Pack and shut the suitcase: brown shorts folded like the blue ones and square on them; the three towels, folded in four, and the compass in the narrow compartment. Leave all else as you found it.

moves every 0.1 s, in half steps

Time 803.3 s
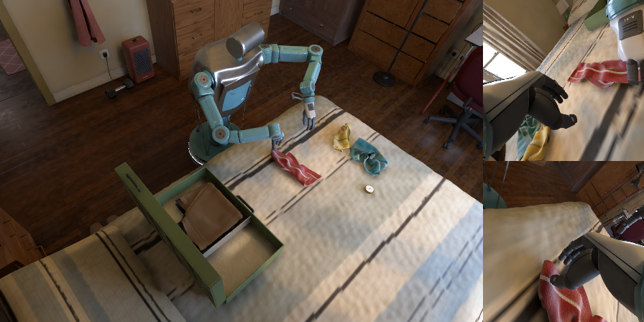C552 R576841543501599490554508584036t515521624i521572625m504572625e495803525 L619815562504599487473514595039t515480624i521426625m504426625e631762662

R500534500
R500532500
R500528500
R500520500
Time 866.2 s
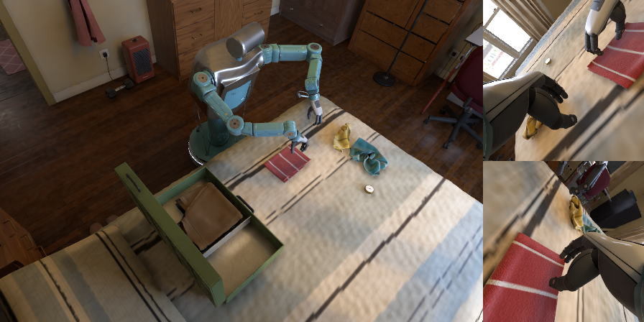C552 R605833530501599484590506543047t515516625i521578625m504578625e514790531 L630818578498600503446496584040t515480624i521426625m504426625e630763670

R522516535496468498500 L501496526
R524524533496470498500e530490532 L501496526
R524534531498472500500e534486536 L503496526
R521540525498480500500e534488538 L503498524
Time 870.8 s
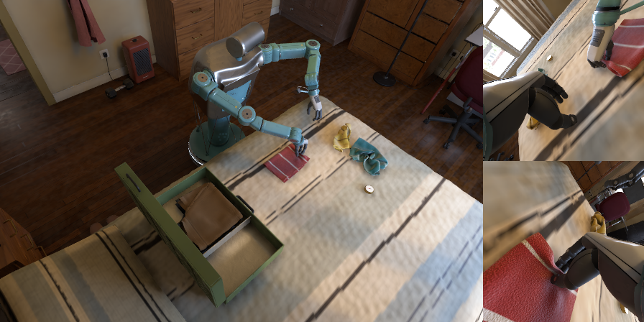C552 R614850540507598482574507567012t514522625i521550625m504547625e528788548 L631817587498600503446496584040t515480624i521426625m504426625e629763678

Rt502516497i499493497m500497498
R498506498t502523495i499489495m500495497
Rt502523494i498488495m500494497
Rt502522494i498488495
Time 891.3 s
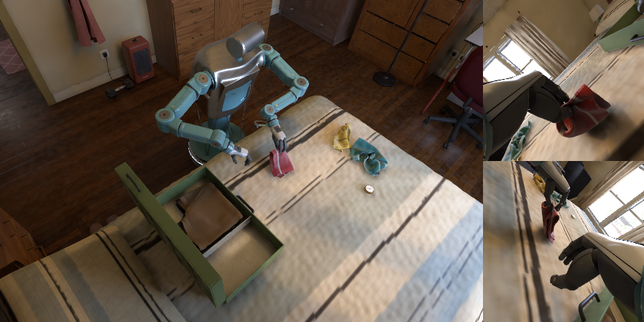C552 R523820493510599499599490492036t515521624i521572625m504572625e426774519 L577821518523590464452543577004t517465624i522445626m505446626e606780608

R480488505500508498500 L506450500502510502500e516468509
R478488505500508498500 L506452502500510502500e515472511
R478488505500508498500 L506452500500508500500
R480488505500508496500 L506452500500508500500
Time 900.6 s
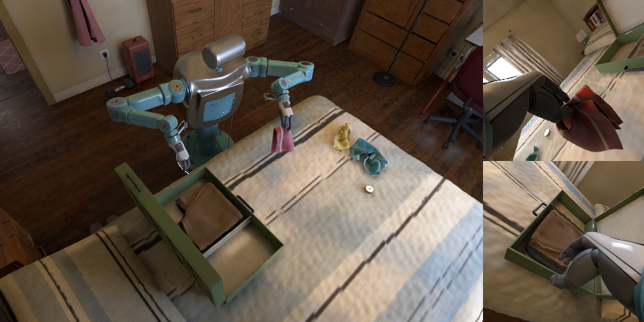C552 R449805476497600505553506415036t515521624i521572625m504572625e371763522 L578782523513591461470541586004t518465624i522445626m504446626e611762619

L542500544 B503483488
L544500544500496500500 B503483488
L544500546500494500500 B504483488
L544500544502494500500 B504483488
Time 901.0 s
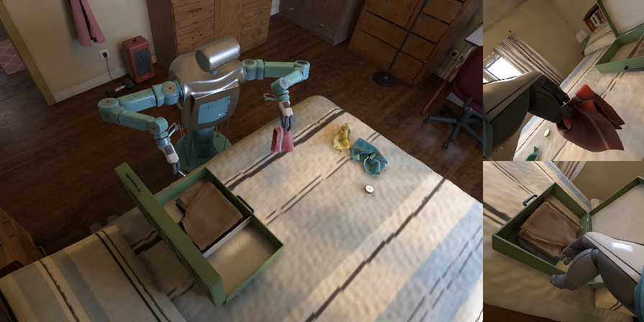C552 R438805471497600506550506414036t515521624i521572625m504572625e362763520 L578783523513591461470541586004t518465624i522445626m504446626e606763622

L542500544502494500500 B503484488
L542498544500496500500 B503484488
L542500544500496500500 B503484488
L542500542500494500500 B503484489
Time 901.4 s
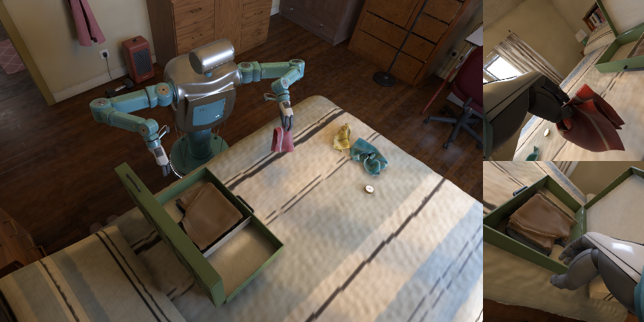C552 R428805468497600506547506412036t515521624i521572625m504572625e353763519 L578783523513591462470540586004t518465624i522445626m504446626e599764626

L540500542 B503484489
L540500542500496500500 B503484489
L538500540500494500500 B503485489
L536500540 B503486489
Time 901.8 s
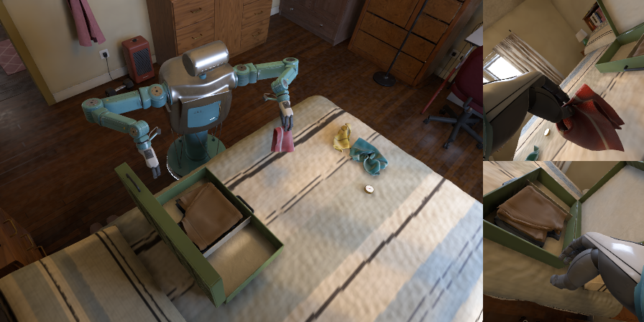C552 R418805464497600506544506410036t515521624i521572625m504572625e344763518 L578783523513591462470541586004t518465624i522445626m504446626e591764630

L536500540500496500500 B503486490
L536500538500496500500 B503486490
L534500534500496500500 B503487490
L532500532500496500500 B503487491
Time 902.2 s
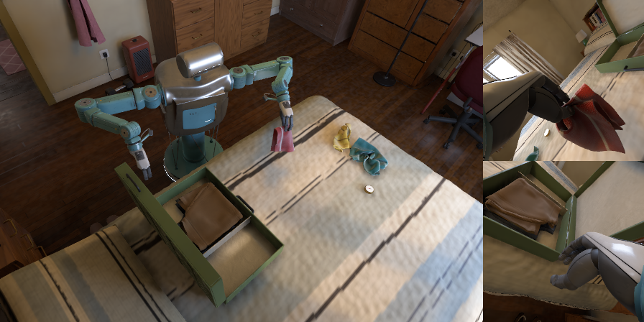C552 R407805461497600506541506409036t515521624i521572625m504572625e336763518 L578783523513591461470541586004t518465624i522445626m504446626e582764632

L530500532500496500500 B503488492
L528500531500496500500e482508533 B502489492
L529500529 B502490492
L527498527500498500500 B502490493
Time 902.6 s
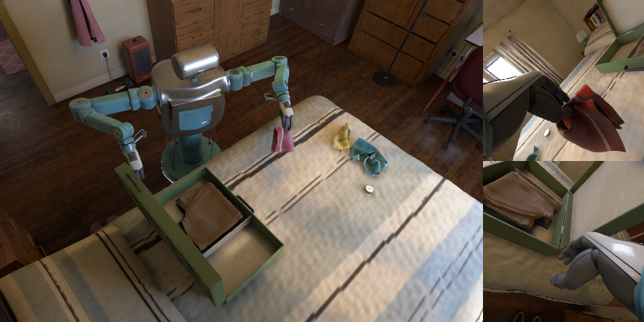C552 R400805459498600506539506408036t515521624i521572625m504572625e330763517 L579783524513591461470541586004t518465624i522445626m504446626e575765634

L523500523500496500500 B502490493
L521500521 B502491494
L519500521500498500500 B501493495
L519500519 B501494495
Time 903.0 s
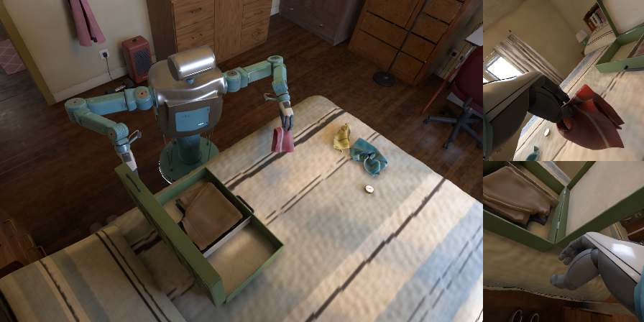C552 R394805458498600506537506407036t515521624i521572625m504572625e325763517 L579783523513591461470541586004t518465624i522445626m504446626e569765634

L515500517500498500500 B501494495
L513500513 B501494496
L509500510 B501495497
L509500510500498500500 B501497498
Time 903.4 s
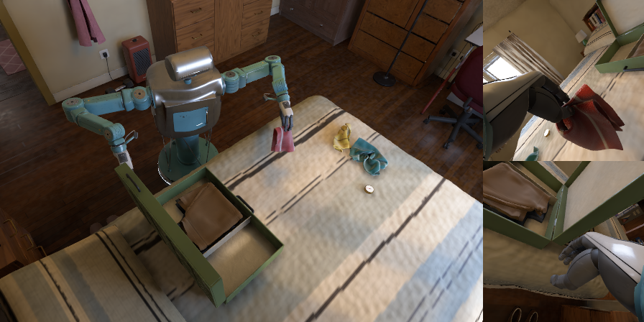C552 R391805457498600506536506407036t515521624i521572625m504572625e322763517 L578783523513591461470541586004t518465624i522445626m504446626e566765634

L508500506 B501498498
L506500504
hold
hold
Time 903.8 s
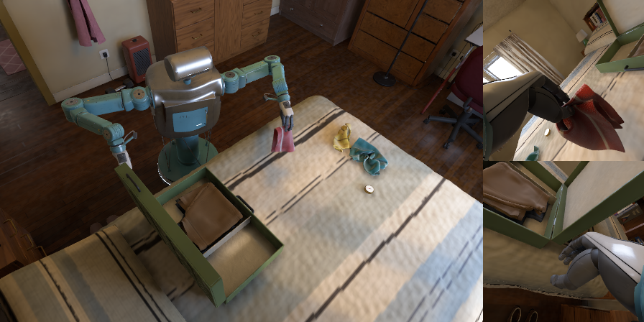C552 R390805457498600506536506407036t515521624i521572625m504572625e321763517 L579783523513591461470541586004t518465624i522445626m504446626e565765634

hold
hold
hold
hold
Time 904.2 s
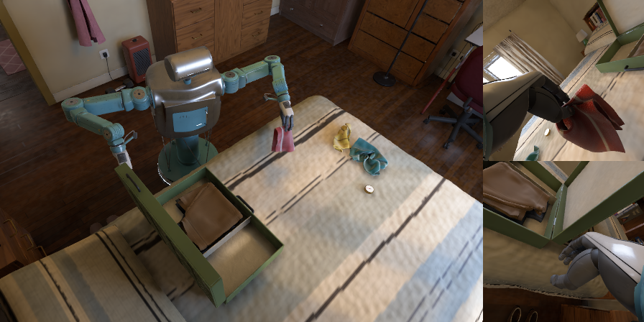C552 R390805457498600506536506407036t515521624i521572625m504572625e321763517 L579783523513591461470541586004t518465624i522445626m504446626e565765634

hold
hold
hold
hold
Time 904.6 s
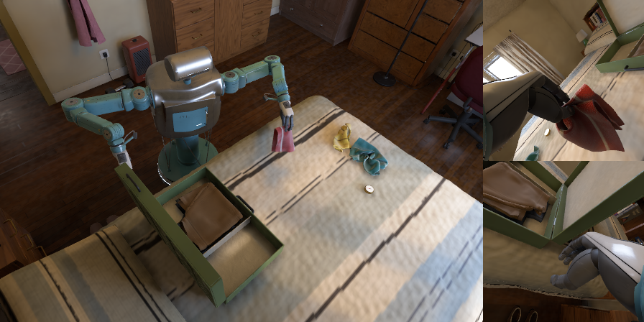C552 R390805457498600506536506407036t515521624i521572625m504572625e321763517 L579783523513591461470541586004t518465624i522445626m504446626e565765634

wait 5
L500496500
L500482500
L500468500
L500460500
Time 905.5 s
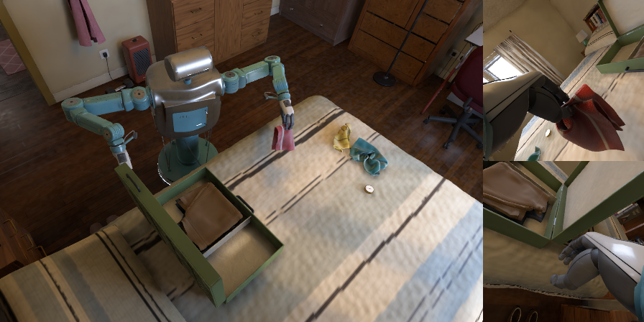C552 R390805457498600506536506407036t515521624i521572625m504572625e321763517 L579779523513591461470541586004t518465624i522445626m504446626e565765633

L500460500
L498474500
hold
hold
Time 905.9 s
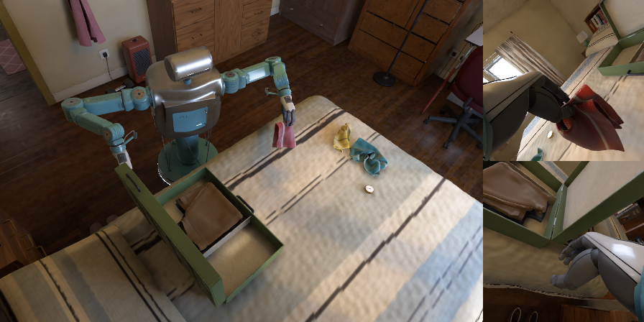C552 R390805457498600506536506407036t515521624i521572625m504572625e321763517 L579774523513591462470541586004t518465624i522445626m504446626e567765631

hold
hold
hold
hold
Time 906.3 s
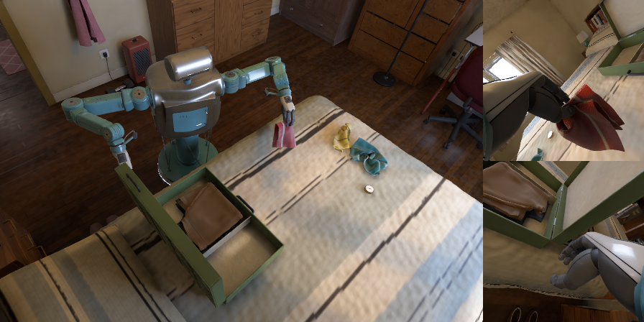C552 R390805457498600506536506407036t515521624i521572625m504572625e321763517 L579774523513591461470541586004t518465624i522445626m504446626e567765631

B502496494
B507486480
B512473463
B516462449
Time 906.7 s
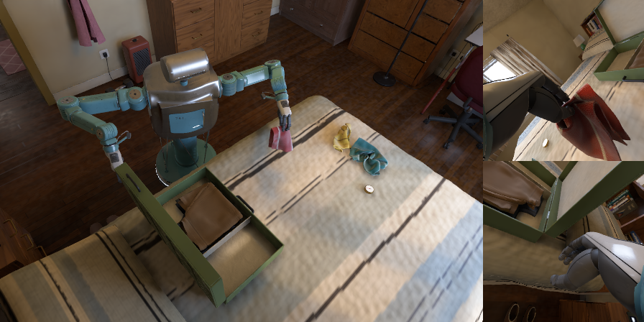C552 R382804456498600506532506405036t515521624i521572625m504572625e312763519 L573774515511591461473541587004t518465624i522445626m504446626e564765619

B519457441
L500498500500500498500 B519457441
B516462448
B512472462
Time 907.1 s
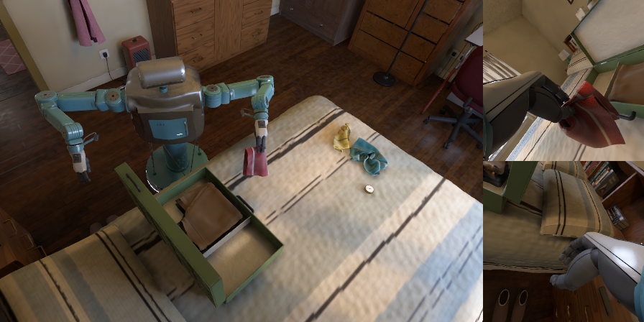C552 R342805454499600506515506401036t515521624i521572625m504572625e285763528 L541774478505591460489541591004t519465624i522445626m504446626e550765583

L502500504 B506486480
B504494489
B509492482
B519482464
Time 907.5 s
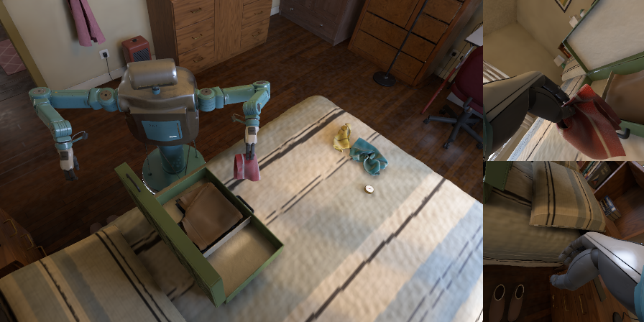C552 R327804456499600506508506400036t515521624i521572625m504572625e277763532 L527774465502591459496541591004t519465624i522445626m504446626e545765571

B527472448
B531466440
B531466439
B528470445
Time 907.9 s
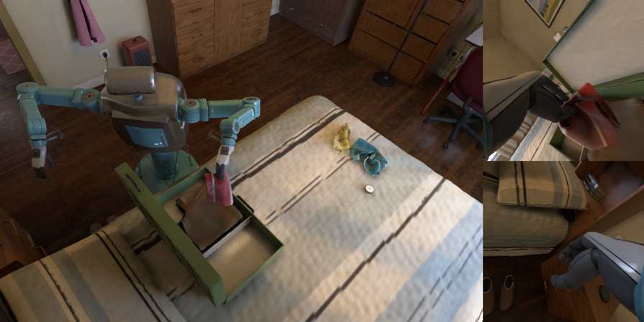C552 R293805458501600506490506401036t515521624i521572625m504572625e259763543 L492774433495591460512541591004t520465624i522445626m504447626e529765535

B522477457
B513486474
hold
hold
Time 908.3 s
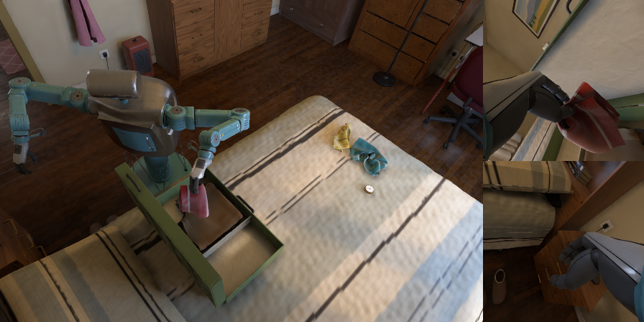C552 R276805462502600506482506402036t515521624i521572625m504572625e249763549 L471774420492591460520541589004t520465624i522445626m504447626e518765518

hold
hold
hold
hold
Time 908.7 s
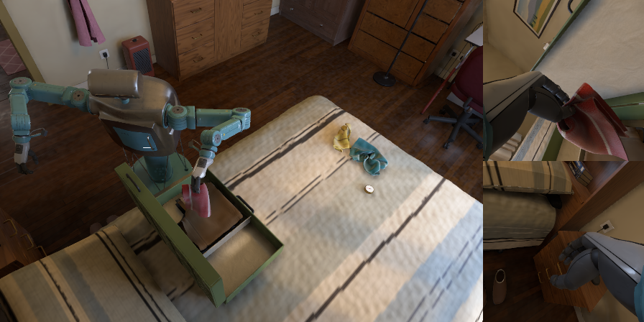C552 R277805462501600506482506402036t515521624i521572625m504572625e250763549 L473774420492591460519541589004t520465624i522445626m504447626e519765519

hold
hold
hold
hold
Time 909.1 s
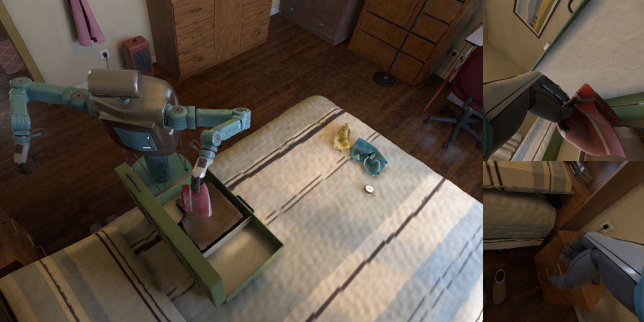C552 R277805462501600506482506402036t515521624i521572625m504572625e250763549 L473774420492591460519541589004t520465624i522445626m504447626e519765519

hold
hold
hold
L510502495500502498500
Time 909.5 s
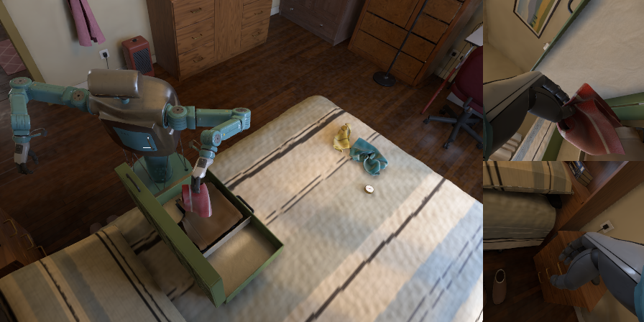C552 R277805462501600506482506402036t515521624i521572625m504572625e250763549 L473774420492591460519541589004t520465624i522445626m504447626e518765518

L523502487
L537504480498504496500
L543506474498506494500
L547506472498506494500
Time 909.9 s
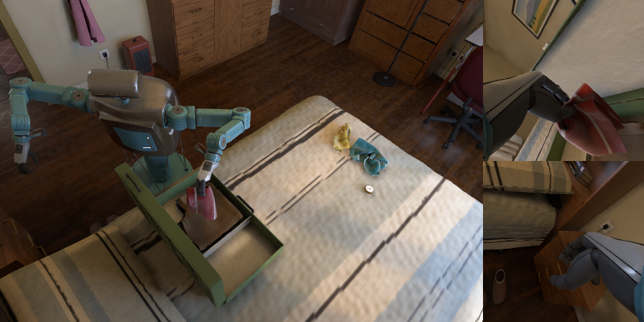C552 R277805462501600506482506402036t515521624i521572625m504572625e250763549 L479775416493591460523541588004t520465624i522445626m504447626e518765518

L547506472498506494500
L549506474498506494500
L547506474498506494500
L547506472498506494500
